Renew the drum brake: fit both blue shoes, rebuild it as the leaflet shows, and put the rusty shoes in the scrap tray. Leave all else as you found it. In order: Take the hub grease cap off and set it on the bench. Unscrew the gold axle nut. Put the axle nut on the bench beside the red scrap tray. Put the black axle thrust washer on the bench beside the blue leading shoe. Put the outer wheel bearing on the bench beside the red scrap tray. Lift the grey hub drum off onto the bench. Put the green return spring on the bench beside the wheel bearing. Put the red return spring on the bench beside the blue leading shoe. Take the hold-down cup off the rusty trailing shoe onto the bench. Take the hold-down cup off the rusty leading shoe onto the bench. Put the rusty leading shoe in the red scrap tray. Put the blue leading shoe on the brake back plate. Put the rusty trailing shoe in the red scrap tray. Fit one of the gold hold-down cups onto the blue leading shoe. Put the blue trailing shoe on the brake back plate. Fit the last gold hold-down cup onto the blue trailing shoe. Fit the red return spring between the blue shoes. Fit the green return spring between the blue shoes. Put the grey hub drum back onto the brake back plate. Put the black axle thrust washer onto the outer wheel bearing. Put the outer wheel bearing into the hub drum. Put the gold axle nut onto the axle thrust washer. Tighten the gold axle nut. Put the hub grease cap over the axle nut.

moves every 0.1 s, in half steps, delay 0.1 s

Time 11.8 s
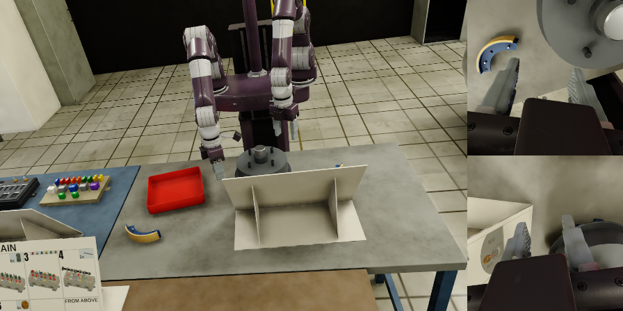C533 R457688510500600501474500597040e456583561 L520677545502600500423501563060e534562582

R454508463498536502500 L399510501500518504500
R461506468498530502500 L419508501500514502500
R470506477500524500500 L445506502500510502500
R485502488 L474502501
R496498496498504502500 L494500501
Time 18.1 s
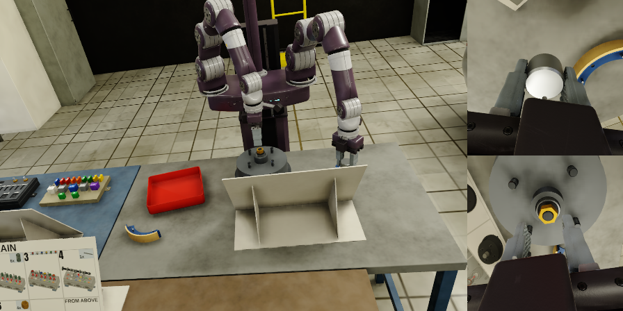C533 R496679545499600499506501600040e476566584 L574701519499600501433499574042e565586556

L596530468
L596530470
L594534470
L588538471
L562540480
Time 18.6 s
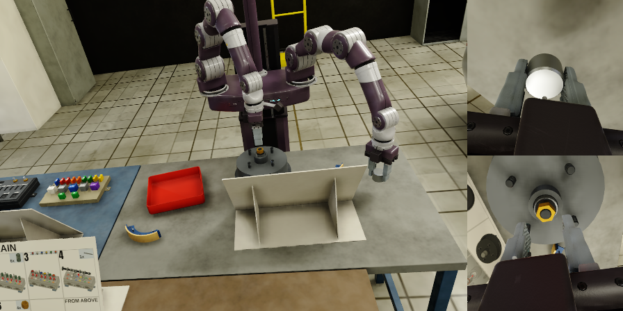C533 R497679545500600500506500600040e476566584 L600710510499600501433498574042e581602553

L535536490
L515520496
hold
hold
hold
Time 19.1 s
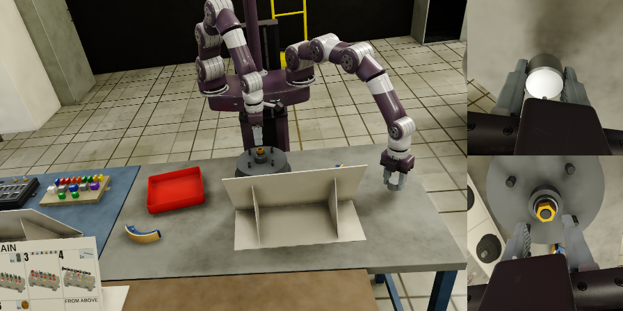C533 R496679545500600500506500600040e476566584 L610717507500600500433500574042e586612552

hold
hold
L496498502
hold
R496498504
hold
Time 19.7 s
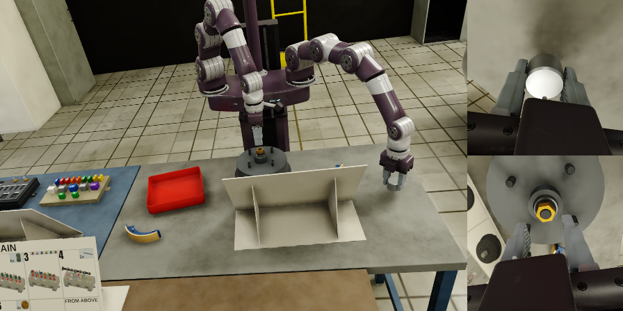C533 R496679545500600500506500600040e476566584 L610718507500600500433500574042e586612552

hold
hold
R498502502500510500500 L498514502
R498506502500522500500 L498530500
R500510502500530500500 L498530500
R500512502500534500500 L498518502
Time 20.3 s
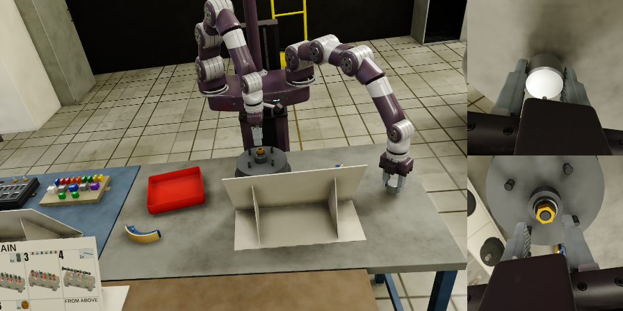C533 R496679546500600500514500599040e476567584 L609721507500600501433499574042e586616551

R500512502500536500500 L498508504
R498514502500536500500 L498500504
R500522502500534500500
R500528502500532500500
R498532502500518500500
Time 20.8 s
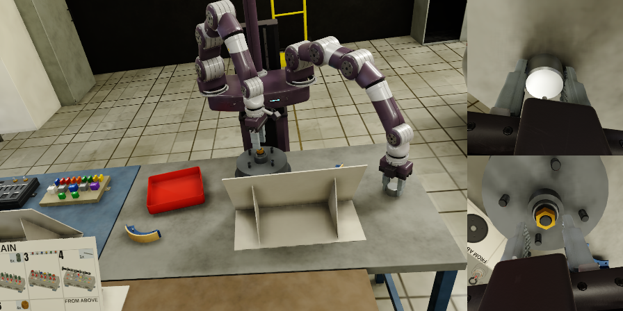C533 R497684545499600500545500589040e478570581 L609724506500600500433500574042e586618551

R498528502500506500500
R498516502
hold
hold
R500498502498500500460 L498500502500502500518
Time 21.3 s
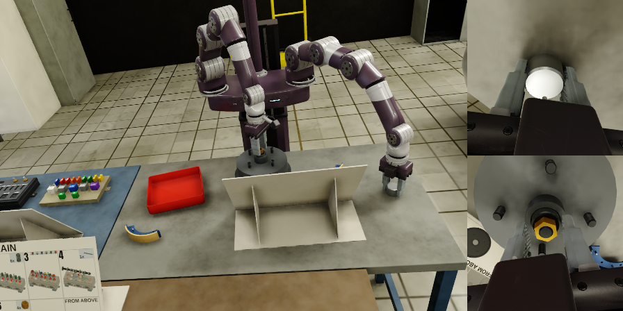C533 R497690545499600501553500585040e480573578 L609724506500600500433500574042e586618551

hold
hold
hold
hold
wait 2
L498474502
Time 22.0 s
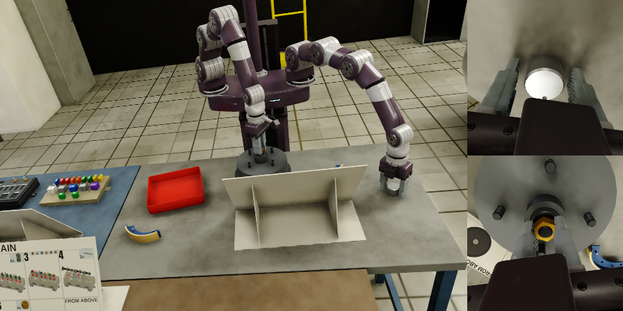C533 R497690545499600500553500585023e480573578 L609724506500600500434500575060e586618551

R498498502500492500500 L496450504498498500500
R498498502500456500500 L485434512500488500500
R498498502500416500500 L474428521500476500500
R498498502500396500500 L465432526500468500500
R498498502500394500500 L458444532502464500500
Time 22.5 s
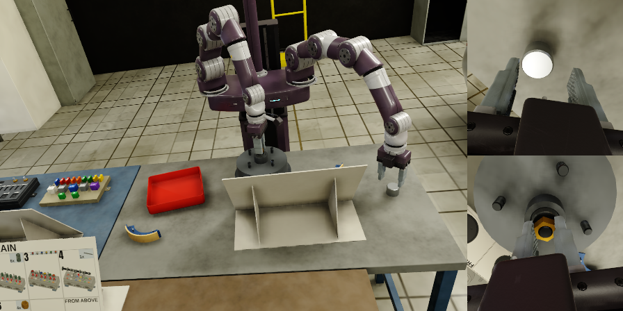C533 R497690546499600500524500597023e480573578 L607712508500600499427501569060e584605553

R498498502500394500500 L456452534502462500500
R498498502502396500500 L456456534502462500500
R498498502502396500500 L456458534500462502500
R498498500500396500500 L456458534500462502500
R498498500500396500500 L456458534502460500500
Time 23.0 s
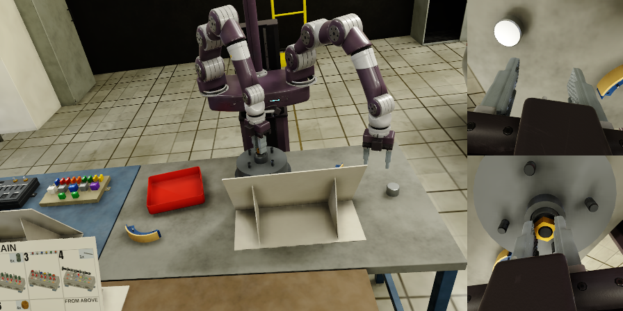C533 R497690546499600500431499573023e480573578 L596699517501600499408501540060e577588559

R498498500500394500500 L456460534502460500500
R498498500500394500500 L456460532502462502500
R498498500500396500500e500500502 L456460534502462502500e476454522
R500498500500396500500 L456460534502460500500
R500498500500396500500 L456460534500460500500
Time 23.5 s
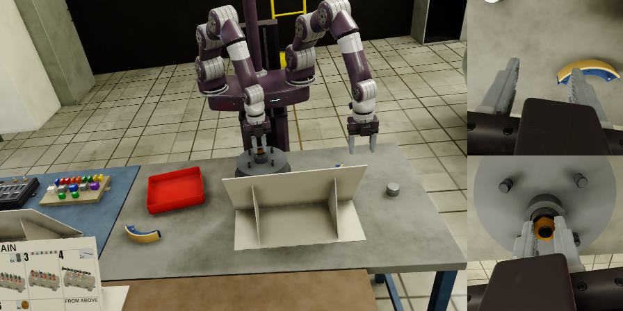C533 R496690546500600500402500483023e479573578 L584688525501600500400501505060e569576566

R500498500500396500500 L456460534500462500500
R500498500500394500500 L458460534502462502500
R500498500500394500500 L458460532502462502500
R500498500500396500500 L458460532500462500500
R500498500500396500500 L456460534500460500500
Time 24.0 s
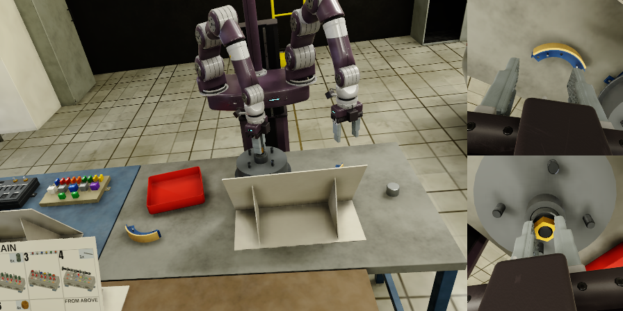C533 R496690546499600501461500408023e479573578 L573678534501600500405501469060e562565575

R500498500500396500500 L458460534502462502486
R500498502500396500500 L463466528502468502500
R500498502500394500500 L471474523502474502500
R500498502500394500500 L484484514
R500498502500396500500 L493494505500496500500
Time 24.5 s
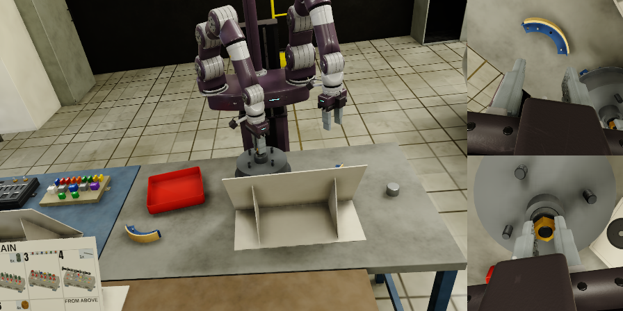C533 R496690545499600501555501416023e479573578 L563669541501600500420501441046e555558585

R500498502500396500500 L498498502
R500498502500396500500
R500498502500394500500
R500498502500402500510
R500498502500438500500
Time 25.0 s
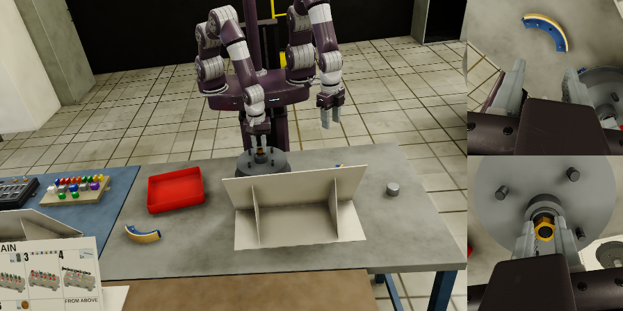C533 R497690545499600501600501500023e479573578 L563668542501600500421501439046e555557586

hold
hold
R498498504500508500500
R498498504500546500500
R498500502500586500500
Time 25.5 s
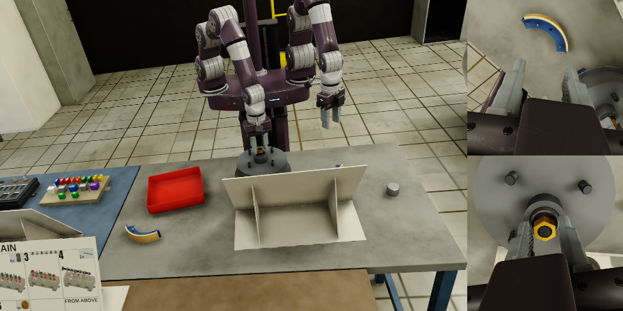C533 R497689545499600501597501525033e479573579 L563668542501600500421501439046e555557586

R498500502500604500500
R498498502500606500500
R498498502498606500500
R500498502500606500500
R500498504500606500500
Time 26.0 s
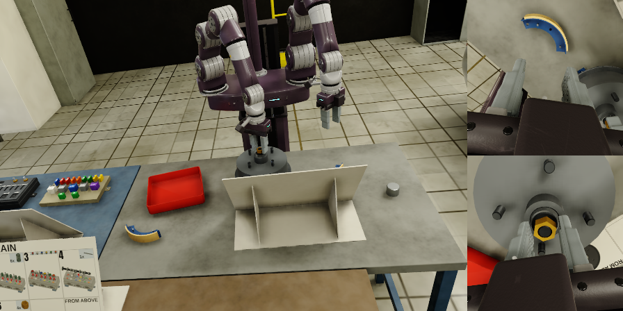C533 R496689545499600500579501439033e479573579 L563668542501600500421501439046e555557586

R498500502500606500500
R498500502500606500500
R498498502500606500500
R500498502500608500500
R500498504500608500500
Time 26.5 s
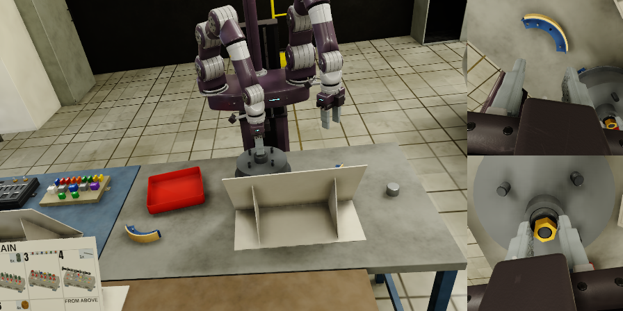C533 R497689545499600500491500400033e479573579 L563668542501600500421501439046e555557586

R498498504500608500500
R498498502500606500500
R498500502500606500500
R500500502500606500500
R500498502500608500500
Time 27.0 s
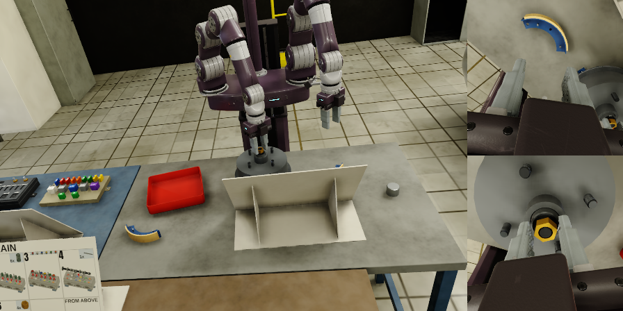C533 R496690545499600501407499464033e479574579 L563668542501600500421501439046e555557586

R498498502500606500500
R498498502500606500500
R498498502498608500500
R500498502498608500500
R500498504500606500500
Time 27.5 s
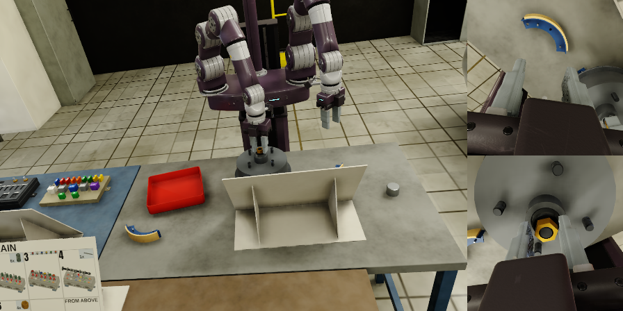C533 R497689545499600501414499552033e479574579 L563668542501600500421501439046e555557586

R498498502500606500500
R498498502498606500500
R498500502498608500500
R500500502500600500500
R500498502500562500500
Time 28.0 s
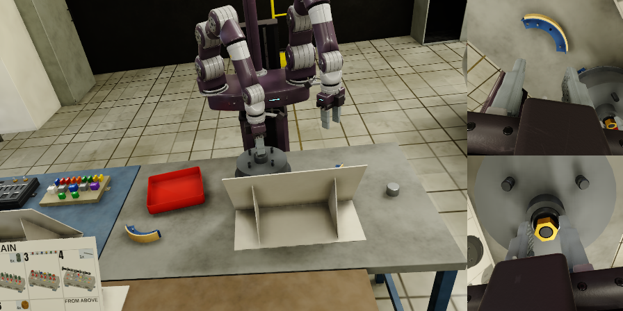C533 R497690545499600500498500600033e479574579 L563668542501600500421501439046e555557586

hold
hold
R498498502498500500467
hold
hold
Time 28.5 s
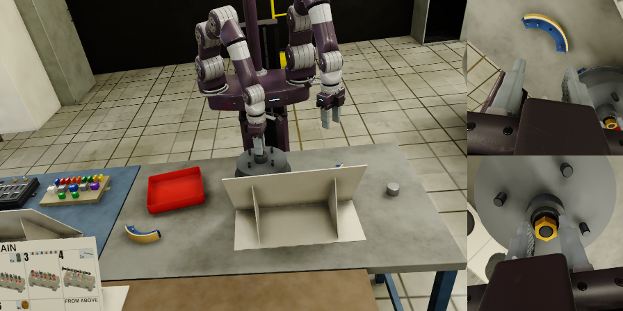C533 R497689545499600500526500597031e479574579 L563668542501600500421501439046e555557586

hold
hold
hold
R500498502500454498500
R500498502500410498500
R500498502500394500500
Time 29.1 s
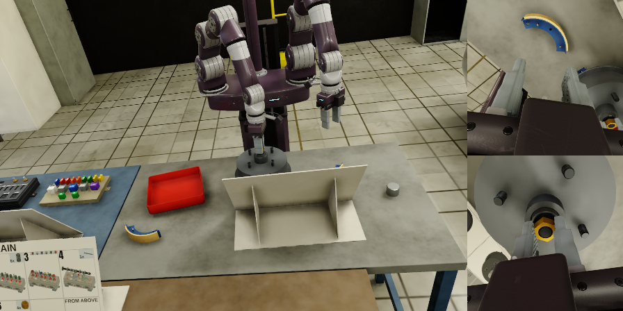C533 R497689546499600500513500599023e479574579 L563668542501600500421501439046e555557586

R500498502500392500500
R500498502500392498500
R500498500500394500500
R500498500500394500500
R500498500502392500500
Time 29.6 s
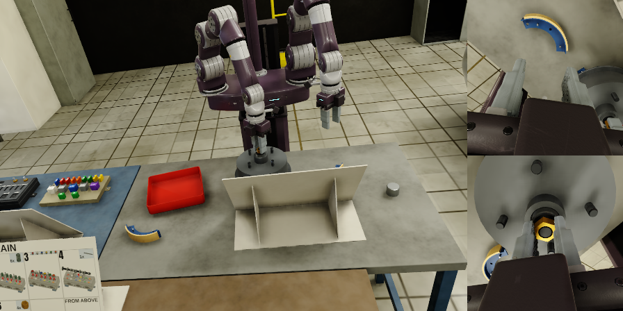C533 R497689546499600500423499564023e479573579 L563668542501600500421501439046e555557586

R500498500500394500500
R500498500500394500500
R500498500500394500500
R500498500500394500500
R500498500500394500500
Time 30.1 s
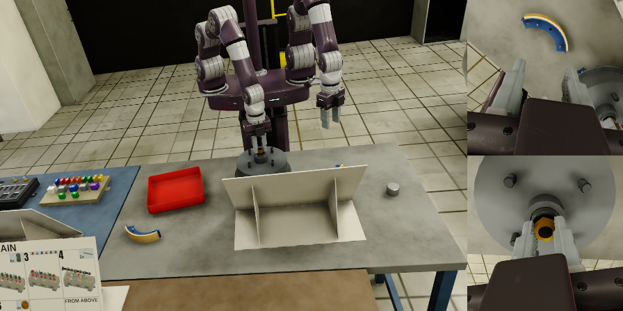C533 R496689546499600501409500460023e479574579 L563668542501600500421501439046e555557586

R500498500500394500500
R500498500500392500500
R500498500500392500500
R500498500500394500500
R500498500500394500500
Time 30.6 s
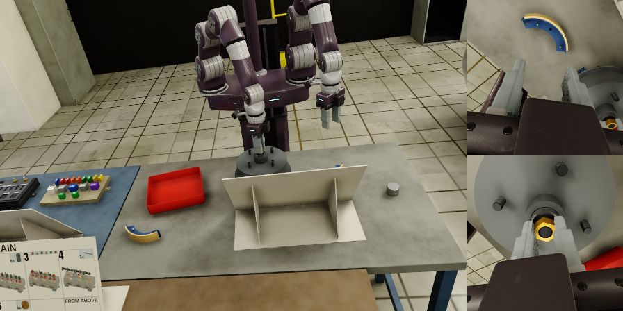C533 R496689546499600500476500403023e479574579 L563668542501600500421501439046e555557586

R500498502500394500500
R500498502500394500500
R500498502500394500500
R500498502500392500500
R500498502500392500500
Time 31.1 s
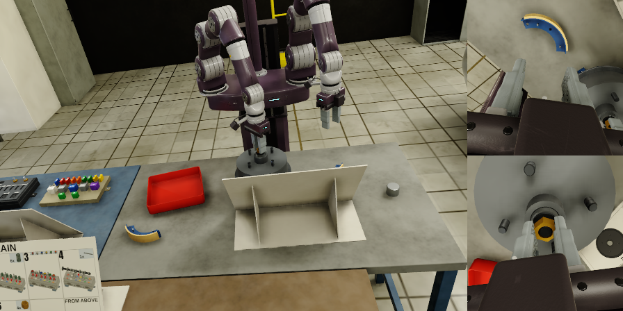C533 R496689546499600500568501427023e479573579 L563668542501600500421501439046e555557586

R500498502500394500500
R500498502500394500500
R500498502500400500500
R500498502500438500500
R500498502500478500500
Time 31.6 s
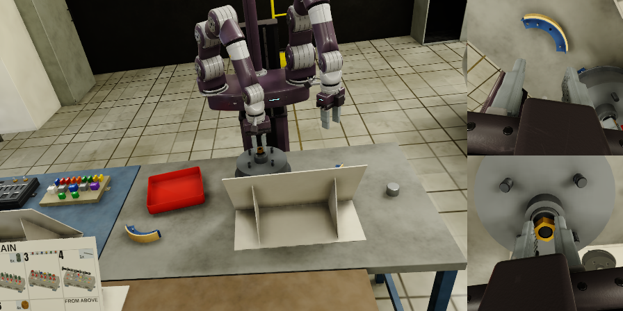C533 R497689546499600500597500523023e479573579 L563668542501600500421501439046e555557586

hold
hold
R500498502500500500510
hold
hold
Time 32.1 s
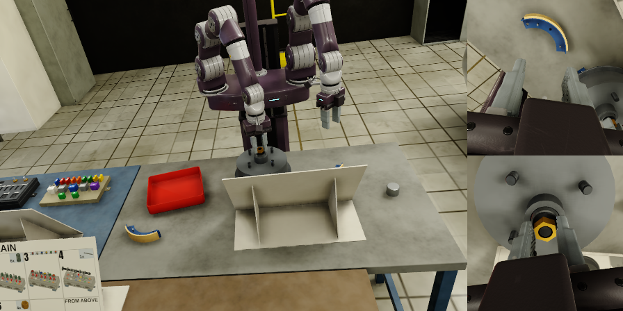C533 R497689545500600500596500527033e479573579 L563668542501600500421501439046e555557586

hold
R498500502500508500500
R498500502500544500500
R498498502500584500500
R498498502500604500500
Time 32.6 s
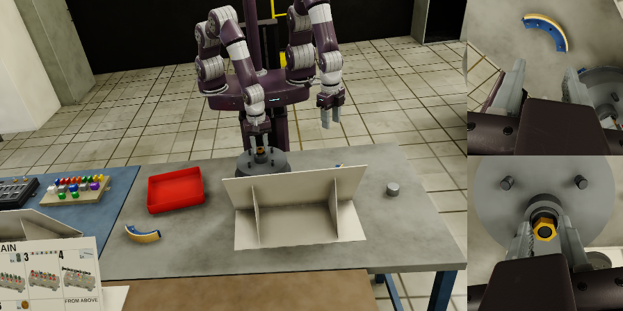C533 R497689545499600501600501494033e479574579 L563668542501600500421501439046e555557586

R498498502500606500500
R500498502500606502500
R500498502500606502500
R500498502498608500500
R498498502498608500500
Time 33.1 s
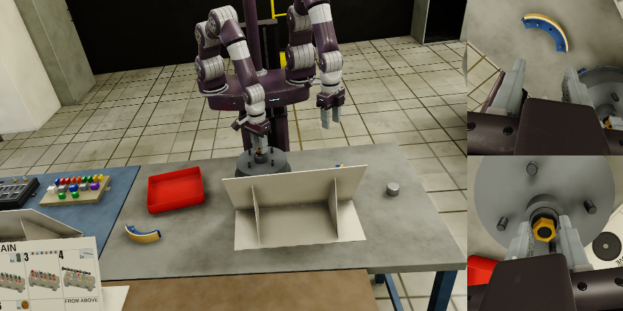C533 R497689545499600500548501412033e479574579 L563668542501600500421501439046e555557586

R498498504500606500500
R498500504500606500500
R498500502500606500500
R500498502500608500500
R500498502500606500500
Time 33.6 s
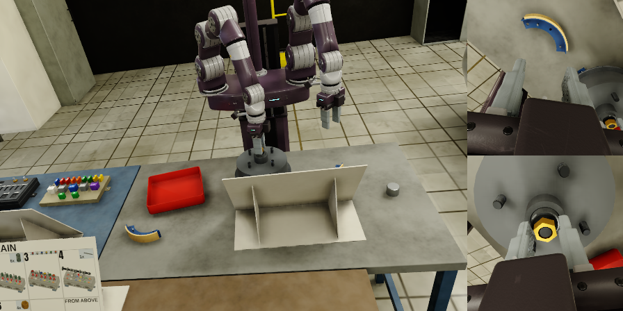C533 R497689545499600501452500412033e479574579 L563668542501600500421501439046e555557586

R500498502500606500500
R498498502500606500500
R498498502498606500500
R498498502498608500500
R500500502500608498500
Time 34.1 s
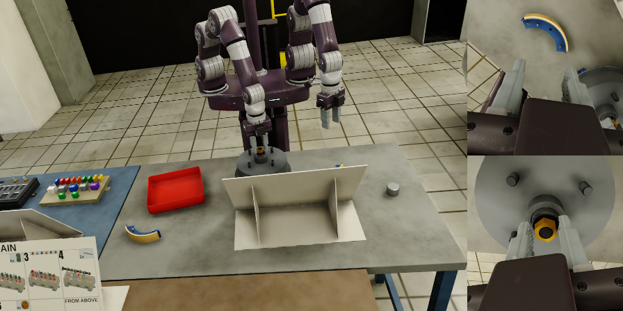C533 R497689545499600500401499484033e479574579 L563668542501600500421501439046e555557586

R500500502500606498500
R498498502500606500500
R498498504500606500500
R498498502500606500500
R498498502500606500500
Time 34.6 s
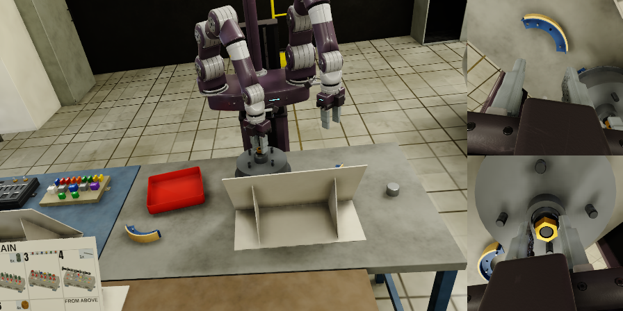C533 R497689545499600501433499575033e479574579 L563668542501600500421501439046e555557586

R500498502498606500500
R500498502498608500500
R498498504500600500500
R498500504500562500500
R498500502500522500500
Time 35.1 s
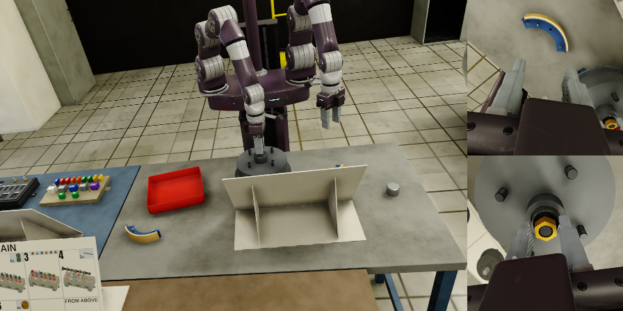C533 R497689545499600501521499598033e479574579 L563668542501600500421501439046e555557586

hold
R500498502500500500467
hold
hold
hold
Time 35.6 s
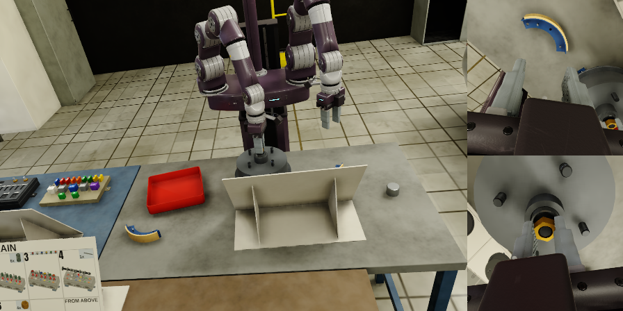C533 R497689546499600501526499597023e479574579 L563668542501600500421501439046e555557586

R498498502498492500500
R498498502498454500500
R498498502500414500500
R498498502500396500500
R498498502500394500500
